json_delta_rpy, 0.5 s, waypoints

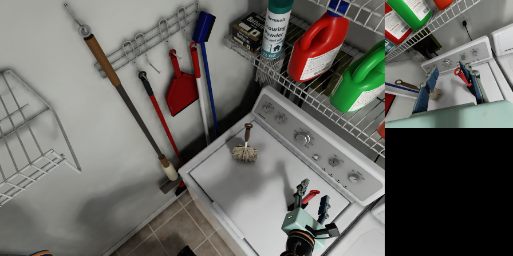R 664 -78 362, 85 29 -45, 16 -94 -30, 65. Camera 317 -57 1177, 22 45 -86, 77 -62 -13

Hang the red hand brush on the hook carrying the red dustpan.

{"arm": {"position": {"x": -11.2, "y": -35.3, "z": -72.9}, "rotation": {"roll": -7.6, "pitch": -26.9, "yaw": 21.6}, "grip": 0.45}}
